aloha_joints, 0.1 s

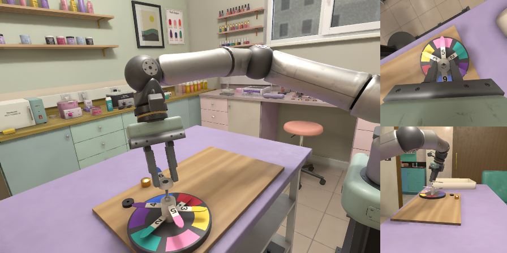R joints -87 -71 -94 86 -50 82 -77, 440 -373 124, 14 33 -93, 92 -39 0, 28. Torso joints 513. Camera 673 -68 351, -69 -66 -30, -68 73 -6
[-1.512, -1.234, -1.642, 1.508, -0.871, 1.433, -1.340, 0.26, 0.513]

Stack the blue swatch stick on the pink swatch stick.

[-1.513, -1.228, -1.662, 1.513, -0.862, 1.415, -1.348, 0.18, 0.514]
